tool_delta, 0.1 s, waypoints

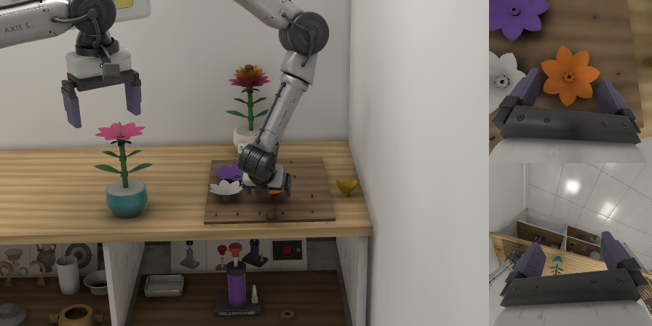R -248 434 1264, 0 100 0, -86 0 -52, 94. L 34 875 1903, 17 71 69, 97 0 -23, 94. Base. Camera 927, -1 39 92, 100 3 0

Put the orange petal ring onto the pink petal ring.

R500500500 L499500501500499501500 B500500500
